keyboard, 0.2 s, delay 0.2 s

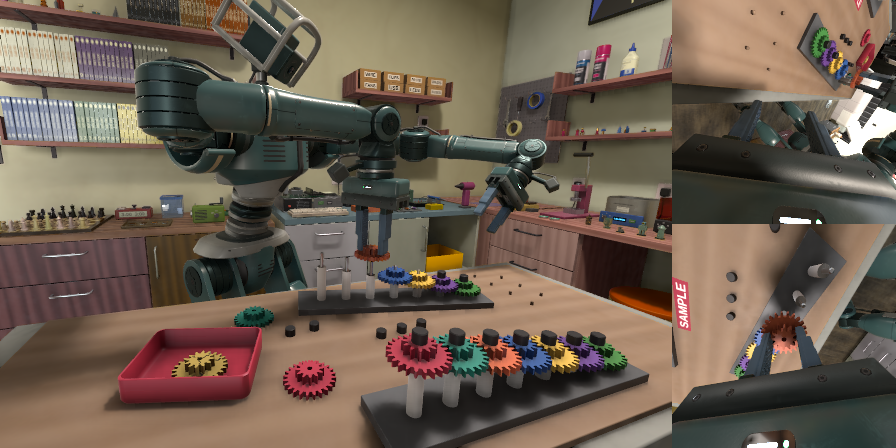R 69 156 566, 0 100 1, -79 0 61, 32. L 364 142 766, -59 74 -31, -66 -67 -33, 60. Base. Camera 278, 0 20 98, 100 -2 0

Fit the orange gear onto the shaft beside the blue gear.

R> f8 x32
